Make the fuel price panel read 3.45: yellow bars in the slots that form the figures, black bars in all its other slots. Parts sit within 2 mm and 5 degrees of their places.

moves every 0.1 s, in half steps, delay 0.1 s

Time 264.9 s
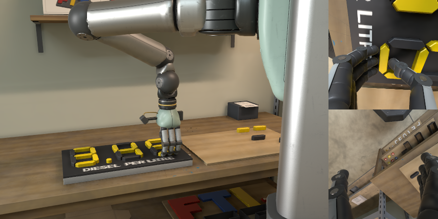C514 R647537488500600500404500528126t500425645i523574647m500574647r477574647e706442447 L502593505500600500466499594031t500525644i523477646m500477646r477476646e450490464

L522442511t500505500m500495500r500496500
L538442522
L556456533
L569470541
Re500502502 L573484542e550478592
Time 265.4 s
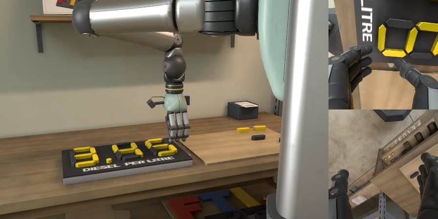C514 R647537488500600500404500528126t500425645i523574647m500574647r477574647e706442447 L512581510500600501466499594041t500530645i523473646m500472646r477471646e455487476

L575494543e556476592
L573498542
L570498537
L555498530
L541498521
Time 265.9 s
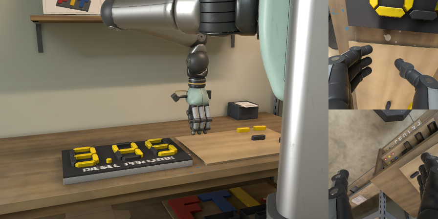C514 R647537488500600500404500528126t500425645i523574647m500574647r477574647e706442447 L531580522499600500466500594041t500530645i523472646m500472646r477471646e470483497

L521498509
hold
hold
hold
hold
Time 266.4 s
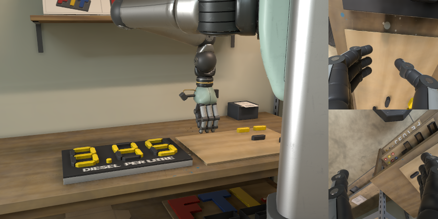C514 R647537488500600500404499528126t500425645i523574647m500574647r477574647e706442447 L535580524500600500466500594041t500530645i523472646m500472646r477471646e472483499

hold
L502498500
L504498501
L504498499
hold
hold
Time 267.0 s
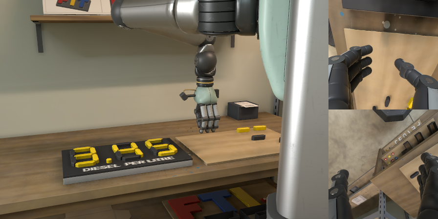C514 R647537488500600500404499528126t500425645i523574647m500574647r477574647e706442447 L536580525500600500466500594041t500530645i523472646m500472646r477471646e473483499

hold
hold
hold
hold
hold
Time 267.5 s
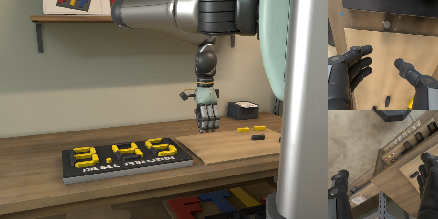C514 R647537488500600500404499528126t500425645i523574647m500574647r477574647e706442447 L536580525500600500466500594041t500530645i523472646m500472646r477471646e473483499

hold
hold
hold
hold
hold
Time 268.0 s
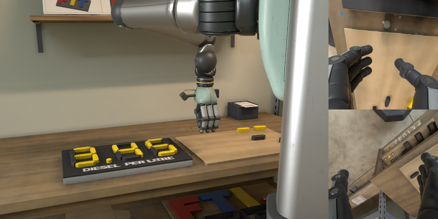C514 R647537488500600500404499528126t500425645i523574647m500574647r477574647e706442447 L536580525500600500466500594041t500530645i523472646m500472646r477471646e473483499

done
